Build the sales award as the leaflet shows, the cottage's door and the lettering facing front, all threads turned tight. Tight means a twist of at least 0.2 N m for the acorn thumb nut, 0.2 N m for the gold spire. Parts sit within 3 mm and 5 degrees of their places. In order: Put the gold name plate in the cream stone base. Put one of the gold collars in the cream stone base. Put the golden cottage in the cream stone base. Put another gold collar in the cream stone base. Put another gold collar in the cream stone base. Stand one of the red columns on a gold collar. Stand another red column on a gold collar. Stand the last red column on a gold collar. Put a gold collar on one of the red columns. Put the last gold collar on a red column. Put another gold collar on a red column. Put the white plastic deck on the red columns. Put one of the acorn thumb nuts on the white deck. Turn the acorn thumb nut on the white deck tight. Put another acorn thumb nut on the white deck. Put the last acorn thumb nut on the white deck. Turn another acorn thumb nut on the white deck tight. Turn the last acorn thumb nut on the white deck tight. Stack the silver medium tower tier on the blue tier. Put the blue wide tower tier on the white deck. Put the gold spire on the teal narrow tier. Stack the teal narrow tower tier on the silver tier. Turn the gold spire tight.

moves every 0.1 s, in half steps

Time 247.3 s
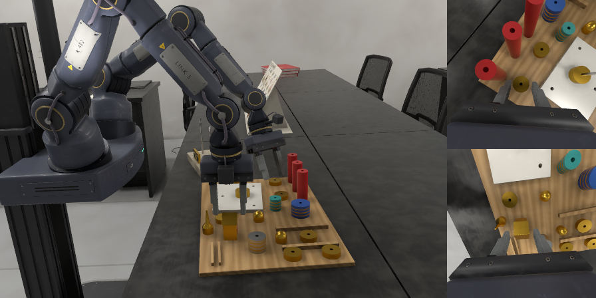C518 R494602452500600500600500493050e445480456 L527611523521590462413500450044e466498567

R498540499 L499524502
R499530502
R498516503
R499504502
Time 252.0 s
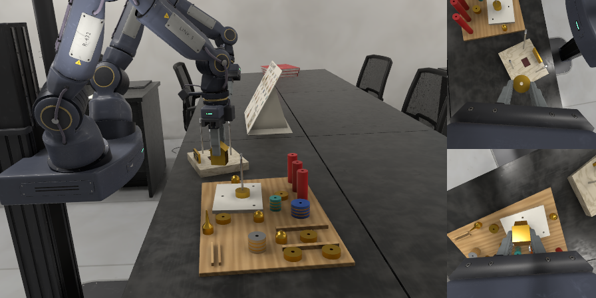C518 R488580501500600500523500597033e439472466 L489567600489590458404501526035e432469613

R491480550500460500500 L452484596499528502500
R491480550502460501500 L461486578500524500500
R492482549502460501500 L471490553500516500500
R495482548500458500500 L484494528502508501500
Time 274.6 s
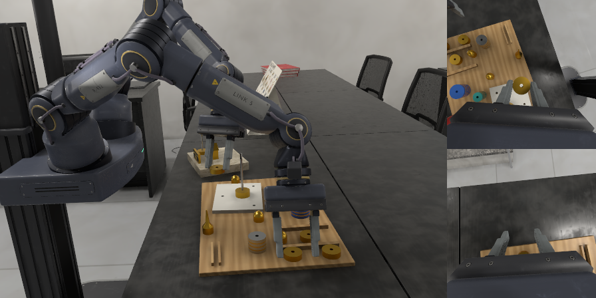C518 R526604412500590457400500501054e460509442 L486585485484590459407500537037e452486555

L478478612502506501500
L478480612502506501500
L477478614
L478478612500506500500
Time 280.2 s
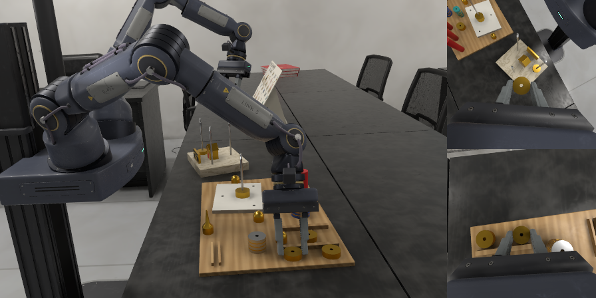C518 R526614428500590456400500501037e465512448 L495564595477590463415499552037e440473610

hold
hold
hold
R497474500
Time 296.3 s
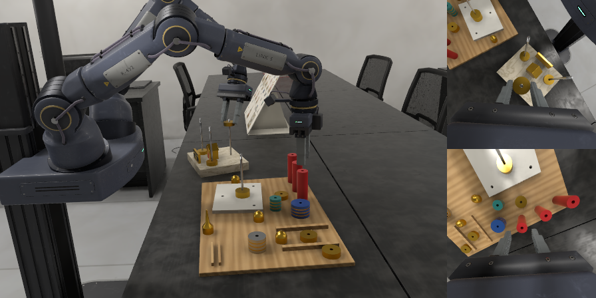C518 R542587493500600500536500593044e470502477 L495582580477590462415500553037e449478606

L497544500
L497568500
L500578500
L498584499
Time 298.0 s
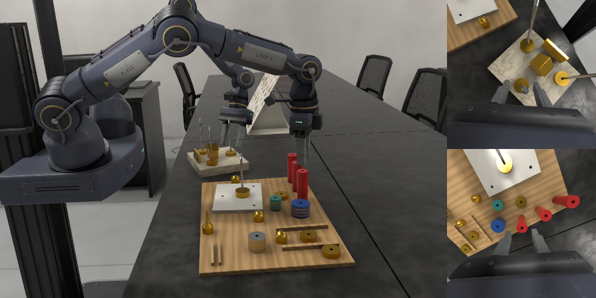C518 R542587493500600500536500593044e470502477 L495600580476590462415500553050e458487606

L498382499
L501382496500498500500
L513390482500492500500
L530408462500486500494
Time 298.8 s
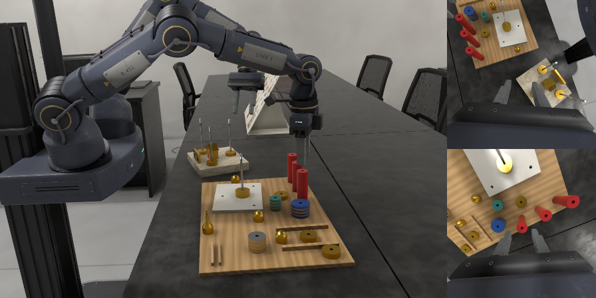C518 R542587493500600500536500593044e470502477 L509572563485590459406500534044e451478598

L571528408500466500500
L573528410498466499500
L574530408500464497500
L576532409500464497500
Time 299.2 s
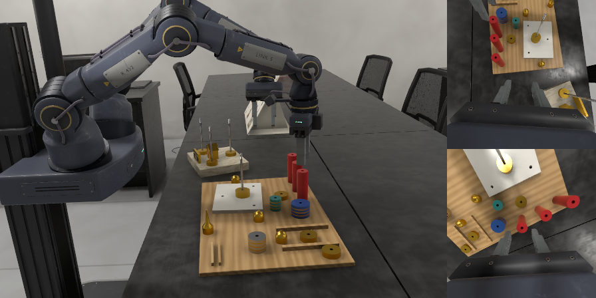C518 R542587493500600500536500593044e470502477 L522577547494590456401499513044e460486586

L575530411501466498500
R497498500 L572530414500466500500
L555526431498472499500
L538524454500480497500
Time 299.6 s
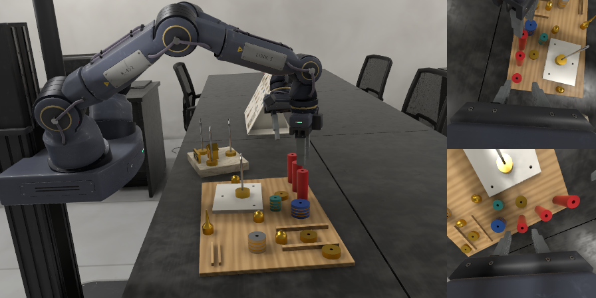C518 R542587493500600501536500593044e470501477 L538584528504590457401499488044e467497573

L519514477
hold
hold
hold
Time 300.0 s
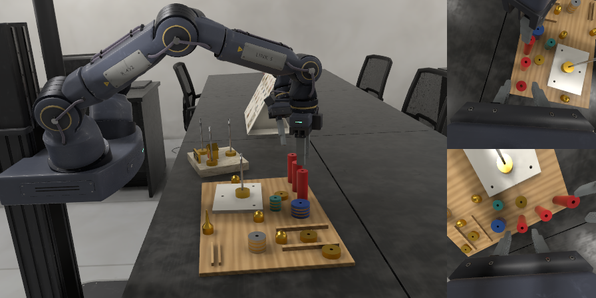C518 R542587493500600501536500593044e470501477 L541586525507590457401500484044e468499570

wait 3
L498498503
hold
hold
L499498502
hold
hold
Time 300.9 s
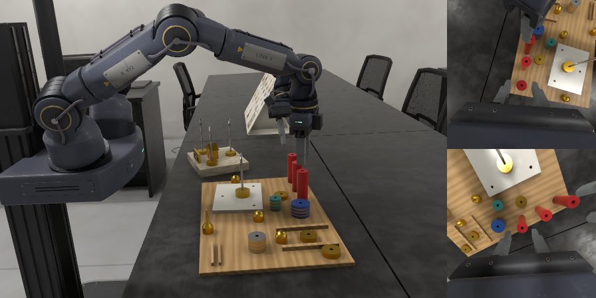C518 R542587493500600501536500593044e470501477 L541586525507590457401500484044e468499571

R496512502 L496514502
R496528502498498499500 L496530502
R496546502 L494546501
R498550503 L497548500
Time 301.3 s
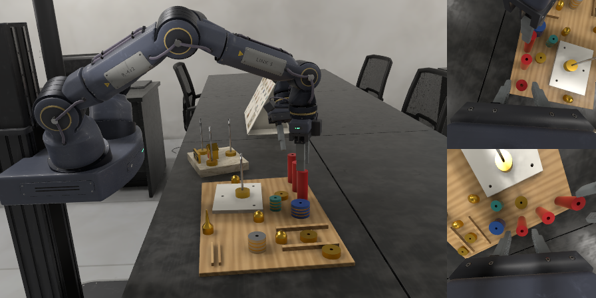C518 R542592493500600500535500594044e471503477 L541591525507590457401500484044e469502571

R496546502 L497546500500498500500
R496536502 L499536502
R497518500 L497520500
hold
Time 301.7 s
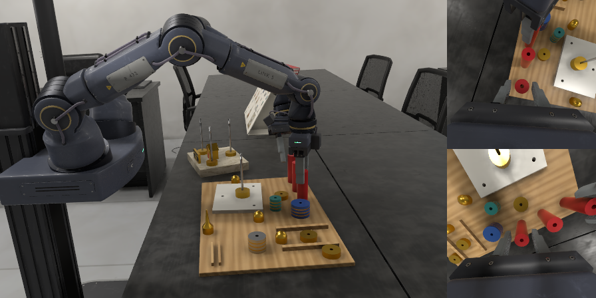C518 R542600493500600500535500594044e472507478 L541599525507590457401500483044e471506570

R499498502 L497498500
R499498502500500500493 L497498500500500500493
hold
hold
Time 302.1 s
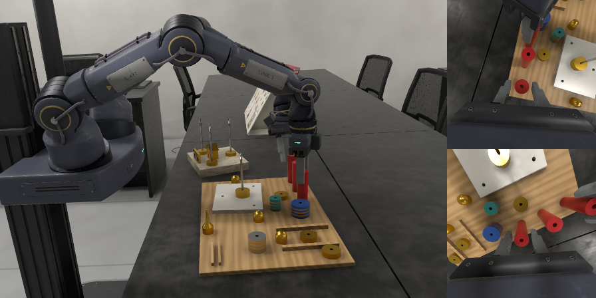C518 R542600494500600500535500594037e472507478 L540599525507590457401500483044e471506570

R497498500500500500493
R497498500500500500493
R497498500500500500493
R497498500500500500493
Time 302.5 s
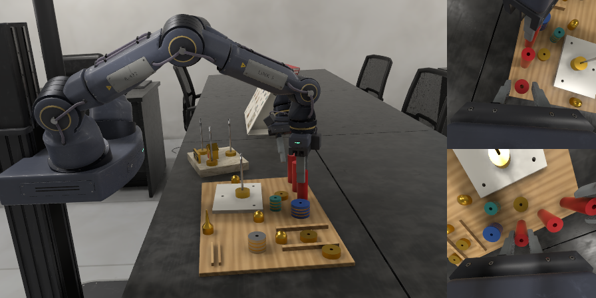C518 R542600494500600500535500594026e472507478 L540599525507590457401500483044e471506570

R497498500500500500493
hold
L499498502500500500493
hold
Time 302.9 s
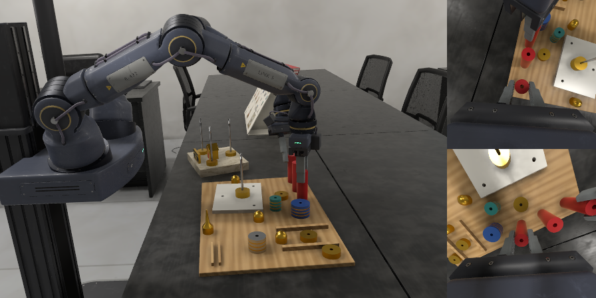C518 R542600493500600500535500594025e472507478 L541599525507590457401500483030e471506570

L499498502500500500493
L497498500
L497498500498500499493
hold
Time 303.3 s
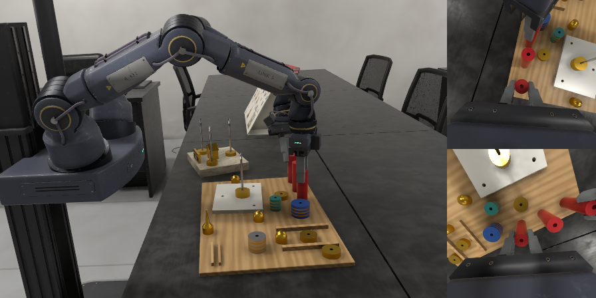C518 R542600493500600500535500594025e472507478 L540599525507590457401500483027e471506570

L499498502500500500500
hold
L497498500
hold
R499494502 L497496500
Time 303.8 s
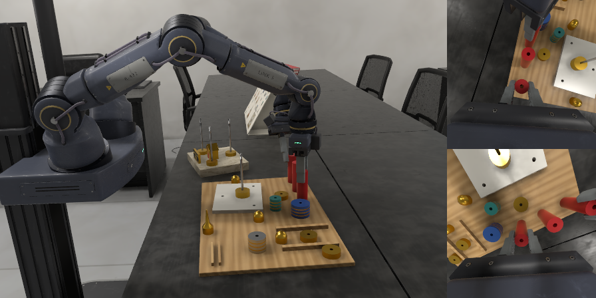C518 R542600493500600500535500594025e472507478 L540599525507590457401500483027e471506570

R499478502 L497478500
R495458504 L495456504500502500500
R476442522500506500500 L480440528500508500500
R457438545500512500500e471446509 L461440553500514500500
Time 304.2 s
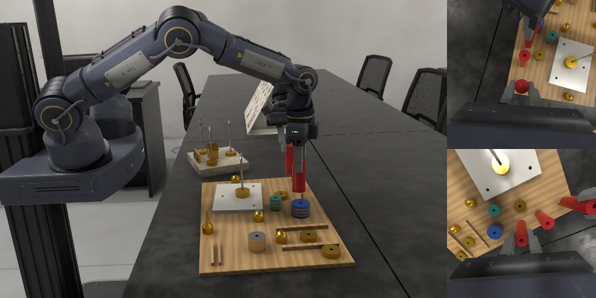C518 R539592496500600500538500593025e470502478 L538590528506590457401500487027e469501572

R437440566500516500500e464436516 L446440577500520500500
R430446573500518500500e459438522 L439446584500522500500
R425446579500520500500e457438528 L434446591500524500500
R425446579500520500500 L433448592499524502500
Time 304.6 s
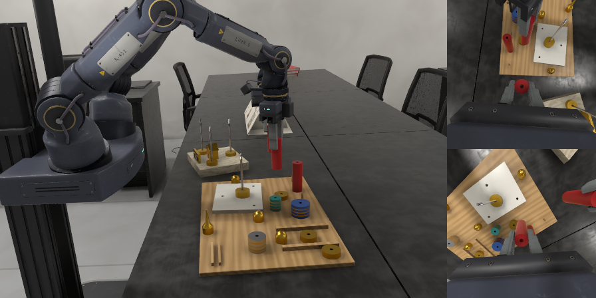C518 R525581511500600500549500587025e461488482 L526579546500590456400501502027e461487584

R426448578500520500500 L434448591499524502500
R426450578499520502500 L435450589502524501500
R425448576500518503500 L435448589502524501500
R424446578502518501500 L434446591502526501500
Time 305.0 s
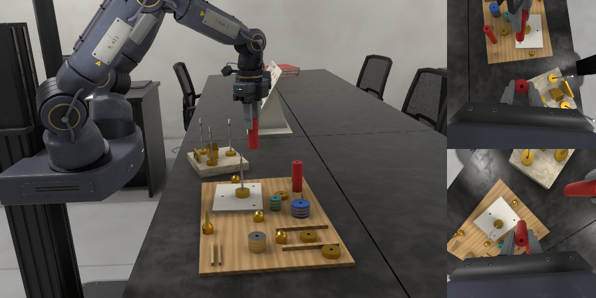C518 R510570527500600500561500580025e452478488 L513569564492590457402500519027e451478596

R424446578500520500500 L434446591499526502500
R426448578500520500500 L435448589499524502500
R428450576500520500500 L437448590502524501500
R426450575500520500500 L435448589502524501500
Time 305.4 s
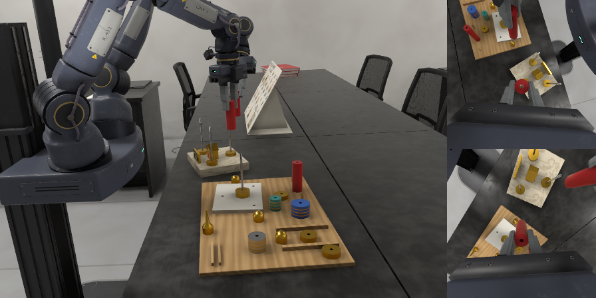C518 R495560543500600499571500570025e442471494 L500558582485590459406500535027e440471606

R426450575500518500500 L435448589502524501500
R431456571502518501500 L437452590500524500500
R453488548502512501500 L444478580500522500500
R476520522500506500500 L451508568502518501500
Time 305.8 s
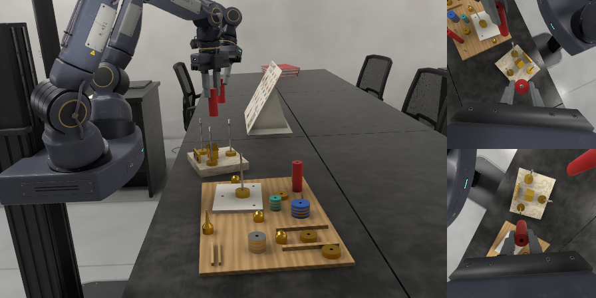C518 R483555555500600500578500562025e435468500 L488552600479590461413501550027e429467612

R493526503500502500500 L470536538502512501500
R498510499 L488546513
L496534499
hold
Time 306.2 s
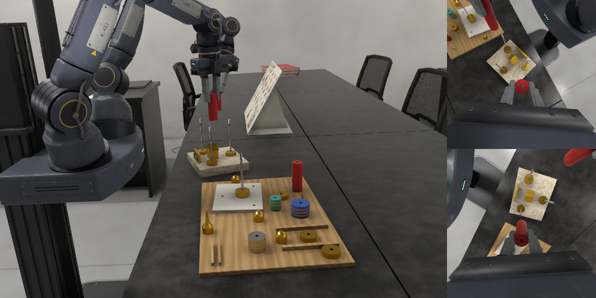C518 R483557556500600500579500562025e436468501 L485559603477590463415500553027e431469614

hold
hold
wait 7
R498500496 L499498494
hold
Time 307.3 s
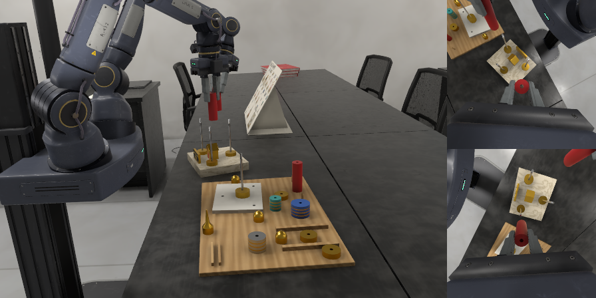C518 R483557556500600500579500562025e436468501 L485559603477590463415500553027e431469614

hold
hold
R489506509
R479516519
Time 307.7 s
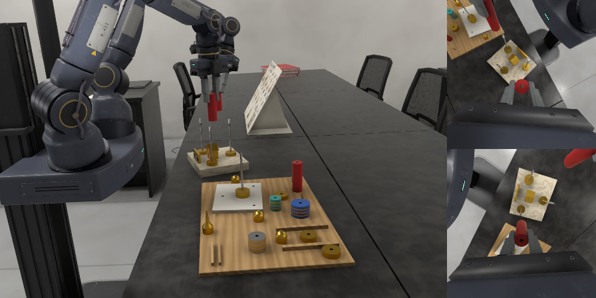C518 R483558556500600500579500562025e436468501 L485559603477590463415500553027e431469613

R479524519
R485528511
R493526503502500501500
R496522499
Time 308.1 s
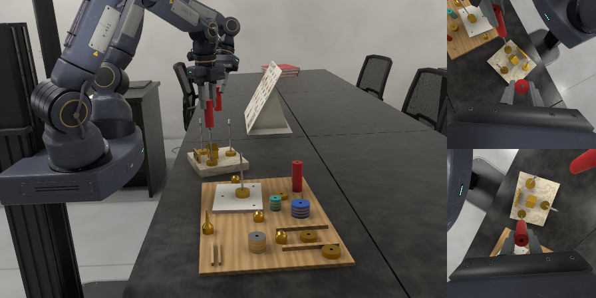C518 R480563559499600500579500562026e436469504 L485559603477590463415500553027e431469613

R498518499
R498526499
R498534499
R497540498
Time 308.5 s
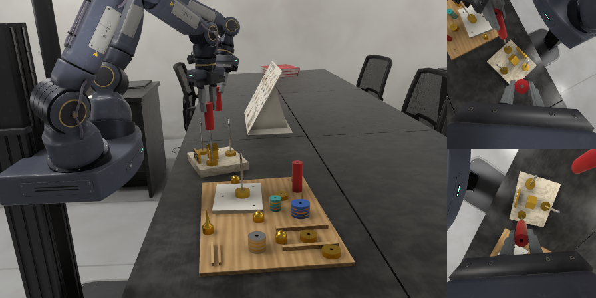C518 R480567559499600500579500562026e437470505 L485559603477590463415500553027e431469613

R500524497500500500504
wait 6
R497504498
R498500499
hold
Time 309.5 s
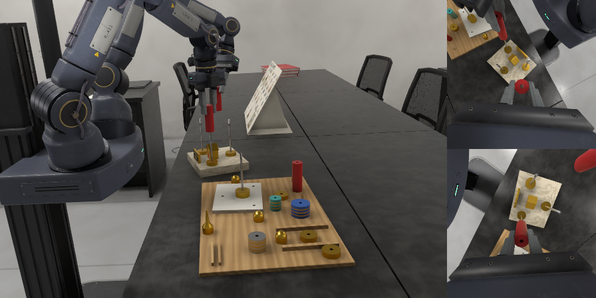C518 R480568559500600500578500562025e438470505 L485559603477590463415500553027e431469613

R497500500
hold
R496502502501500498500
hold
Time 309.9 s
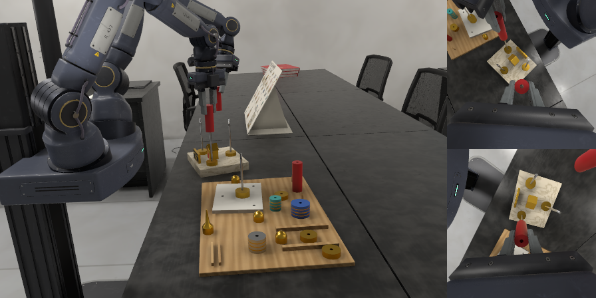C518 R480568559500600500579500562025e437470506 L485559603477590463415500553027e431469613

hold
R500500497
R498502496
hold
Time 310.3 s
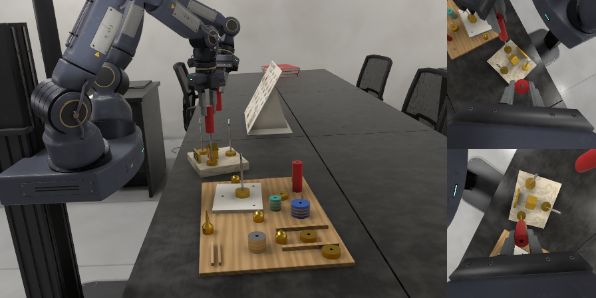C518 R480569560500600500579500562025e438470506 L485559603477590463415500553027e431469613

hold
R500498497
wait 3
R497518498
R497540498
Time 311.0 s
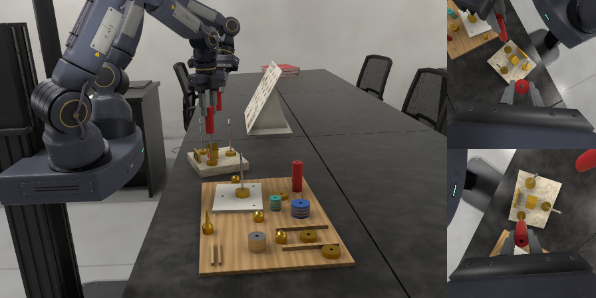C518 R480569559500600501579500562025e438471506 L485559603477590463415500553027e431469613

R497562498e527522517
R498570499e531528522
R498576499e530530527
R500574497e527530527
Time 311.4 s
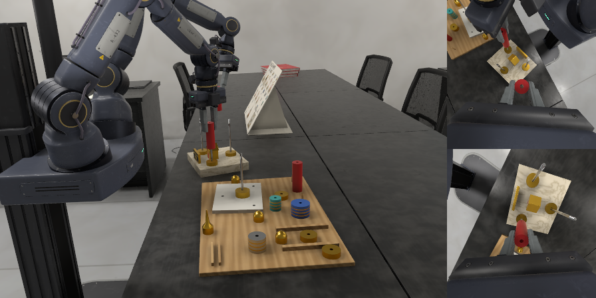C518 R480582559500600500578500562025e443476510 L485559603477590463415500553027e431469613

R498558499e522526521
R498536499500500500515e515518513
R497516498e507510507
Re503504502
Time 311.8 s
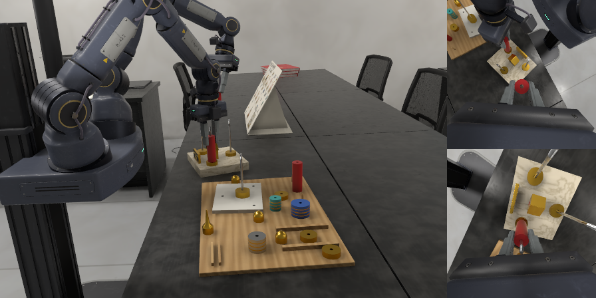C518 R480593559500600500579500562035e447480514 L485559603477590463415500553027e431469613

R498500499
R498494499 L495496496
R498476499 L483488485
R497450498 L464476471
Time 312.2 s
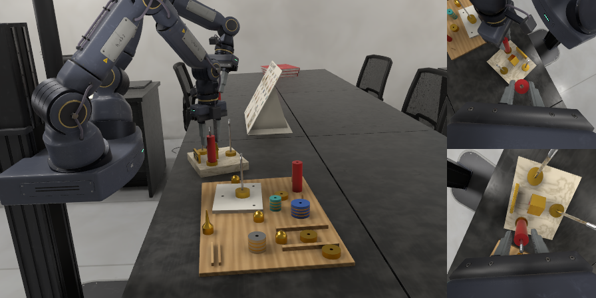C518 R480592559500600500579500562040e446479513 L485559603477590463415500553027e429468613

R498420489 L441460455
R497408473 L432458448
R496438438500502500500 L448486460
R496482403500504500500 L472518477
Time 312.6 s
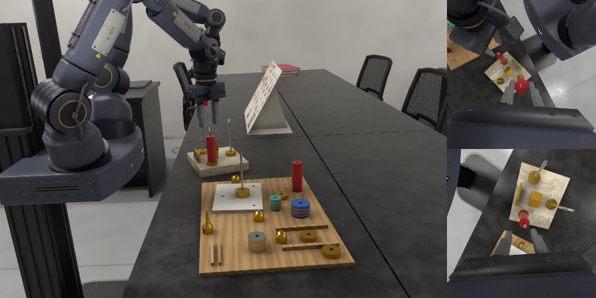C518 R479576554500600500579500562040e440471504 L473552593478590463415500553027e417463613

R498516387500506500500 L491524491
R496528383500506500500
R494530382
R495530385500504500500
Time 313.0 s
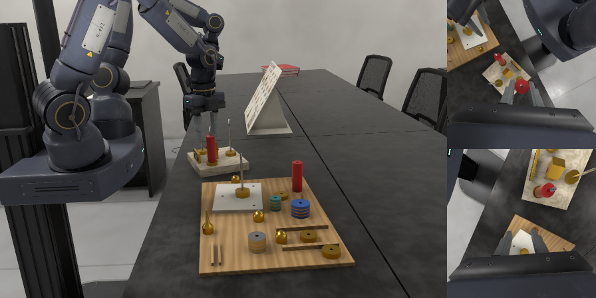C518 R479581530500600501581500559040e437468491 L472556592477590463415500553027e417464613

R496530386500504500500
R503530384498504499500e502502442
R516528386498504499500
R531528389500506500514
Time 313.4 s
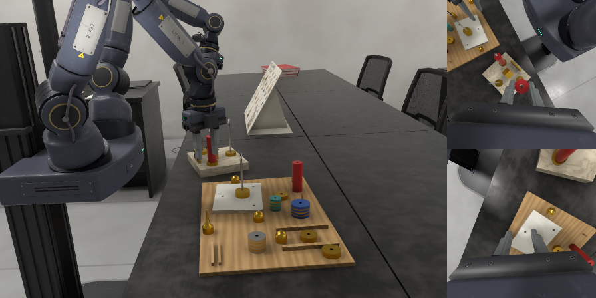C518 R480587507500600500582499557040e438468479 L472556592477590463415500553027e417464613

R550526400
R567524405499504502500
R575522414
R577522418498504499500
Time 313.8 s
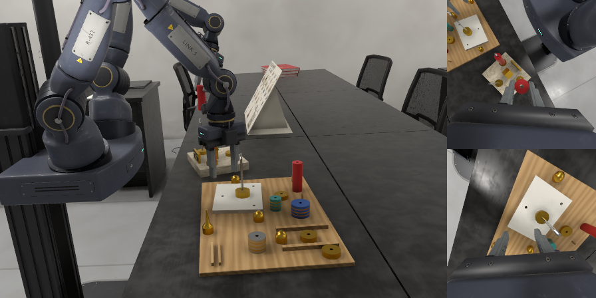C518 R493592487499600501584500554054e445474471 L472556592477590463415500553027e417464613

R580520417
R582520418
R580520420500504500500
R582522418
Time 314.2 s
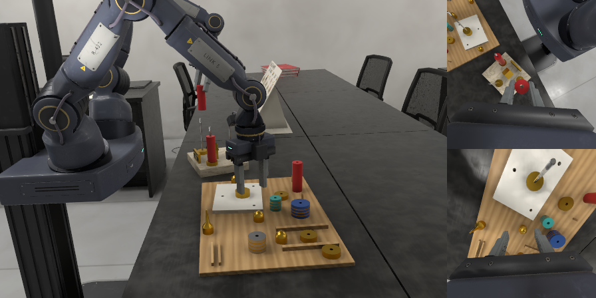C518 R510597471499600500585500552054e454484465 L472556592477590463415500553027e417464613

R580520417500504497500
R580520417
R580520420498502499500
R578522423500504500500
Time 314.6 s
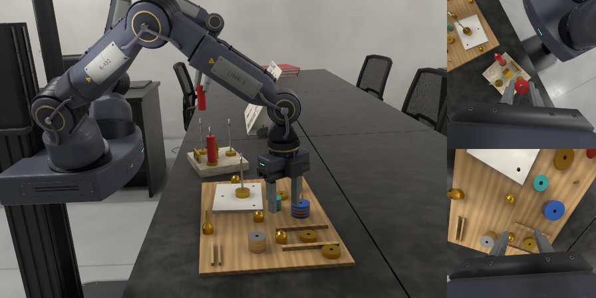C518 R527601454500600500586500551054e463498459 L472556592477590463415500553027e417464613

R562520439
R542516456
R520506480
R506500495
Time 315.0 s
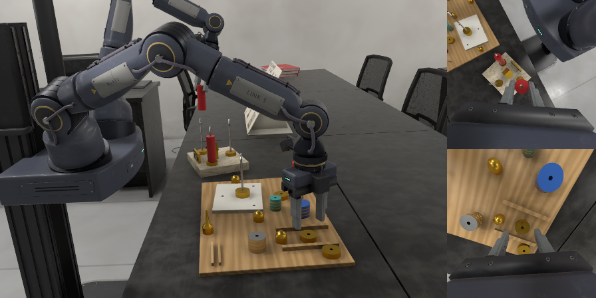C518 R537605444499600501587500550054e468510456 L472556592477590463415500553027e417464613

R500498500
hold
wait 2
R499496502
R499496504 L499500502
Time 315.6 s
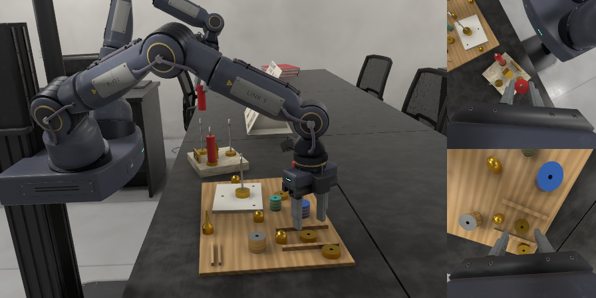C518 R537605444500600500587500550054e468510456 L472556592477590463415500553027e417464613

hold
hold
hold
L497498500
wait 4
L491506489
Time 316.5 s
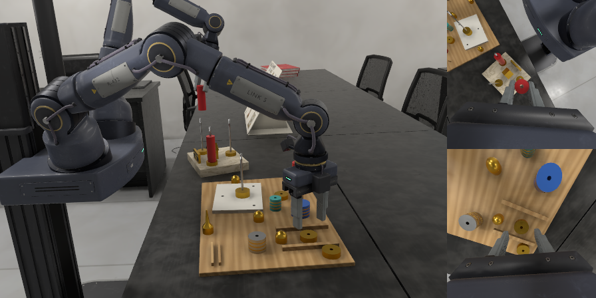C518 R537605444500600500587500549054e468510457 L472556592477590463415500553027e417464613

L485516477
L485524477
L491528486
L495526494498498499500
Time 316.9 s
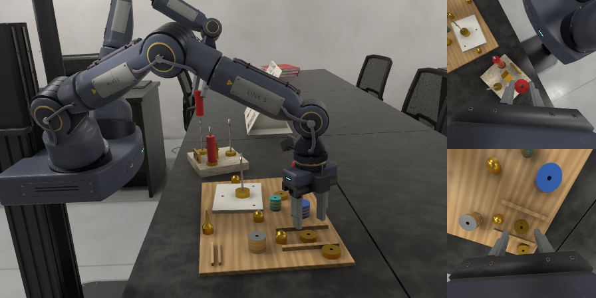C518 R537605444500600500587500549054e468510457 L470560588477590463415500553027e418464613

L497522498
L497520500
L499520502
L497518500
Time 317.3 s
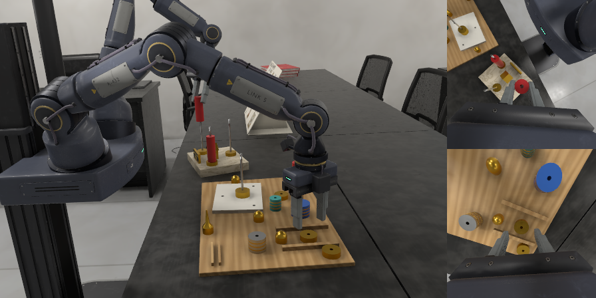C518 R537605444500600500587500549054e468510457 L470565588477590462415501552027e421464613

L497516500
hold
hold
hold
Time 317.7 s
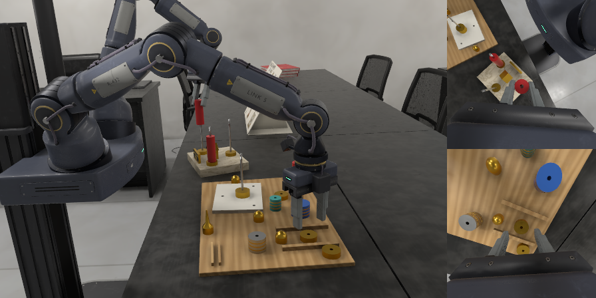C518 R537605444500600500587500549054e468510457 L470567588478590462415501552027e422465613

L498518499
L498540499
L499562502
L499572502500500500500
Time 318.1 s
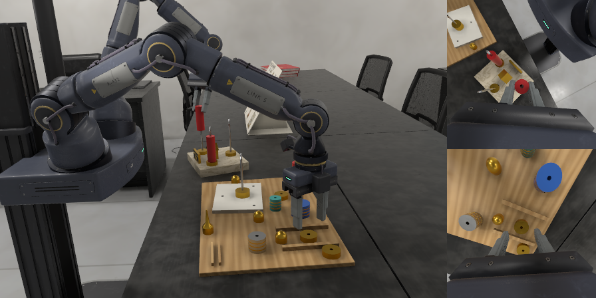C518 R537605444500600500587500549054e468510457 L470574588478590462415501552027e427466612

L497578500
L497574500
L500556500
L497538500500500500513
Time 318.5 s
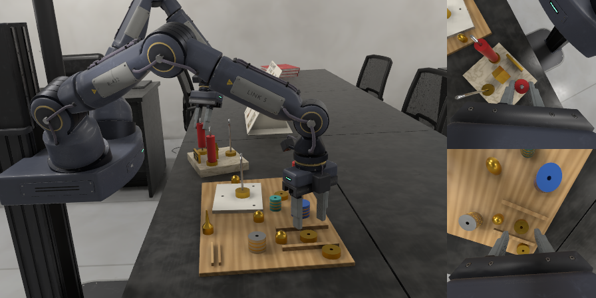C518 R537605444500600500587500549054e468510457 L470589588477590462415500552027e438472613

L497518500
hold
hold
L500494500
